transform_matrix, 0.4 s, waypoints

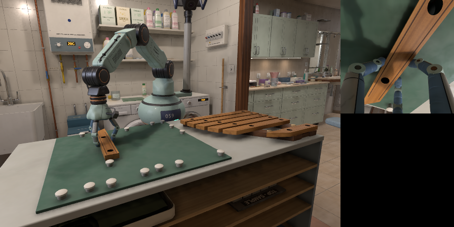R 423 -465 32, -1 -1 -100, 1 -100 1, 53, tips 0 -37 147, 27 19 146, -28 19 147. Base. Camera 1203 -534 294, -88 42 -21, 43 90 -3
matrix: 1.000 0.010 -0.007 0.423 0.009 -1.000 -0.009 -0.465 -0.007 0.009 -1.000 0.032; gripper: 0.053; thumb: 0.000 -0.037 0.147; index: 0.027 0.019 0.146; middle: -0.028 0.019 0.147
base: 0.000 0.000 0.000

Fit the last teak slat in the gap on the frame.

matrix: 0.996 0.089 -0.004 0.435 0.089 -0.996 -0.011 -0.428 -0.005 0.010 -1.000 0.079; gripper: 0.039; thumb: 0.000 -0.012 0.139; index: 0.023 0.005 0.143; middle: -0.023 0.004 0.143
